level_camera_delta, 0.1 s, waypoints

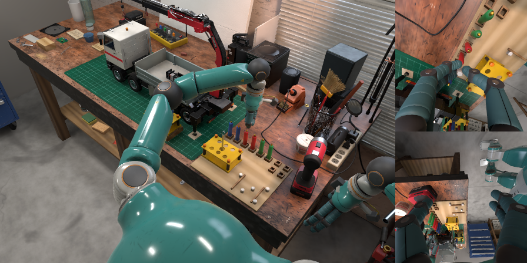R 341 746 478, -25 94 22, -67 0 -74, 110, tips 0 -64 146, 12 63 147, -12 63 147. L 192 782 873, -1 100 4, -28 3 -96, 3, tips 0 10 145, 12 -6 146, -12 -14 147. Base. Camera 1735, 0 69 73, 100 0 0

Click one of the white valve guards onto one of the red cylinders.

R500501500500500500499t500500500i500500500m500500500 L502508500500500500497t500498499i500499500m500503499 B500500500
